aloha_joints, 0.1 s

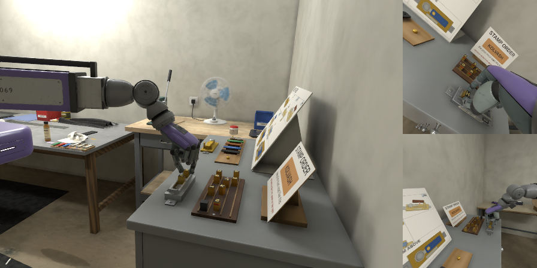R joints -27 89 40 -17 -55 29, 632 263 994, 0 0 -100, 100 7 0, 0, tips 15 35 122, 16 64 122, 7 33 70, -8 29 65, -17 30 56. Torso joints 706. Base. Camera 870 -349 1260, -30 92 -24, 95 32 4
[-0.476, 1.557, 0.040, -0.294, -0.965, 0.499, 0.00, 0.015, 0.035, 0.122, 0.016, 0.064, 0.122, 0.007, 0.033, 0.070, -0.008, 0.029, 0.065, -0.017, 0.030, 0.056, 0.706, 0.000, 0.000, 0.000]

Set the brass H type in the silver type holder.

[-0.476, 1.557, 0.040, -0.294, -0.965, 0.499, 0.01, 0.015, 0.033, 0.121, 0.015, 0.067, 0.122, 0.007, 0.033, 0.070, -0.008, 0.029, 0.063, -0.016, 0.031, 0.057, 0.706, 0.000, 0.000, 0.000]
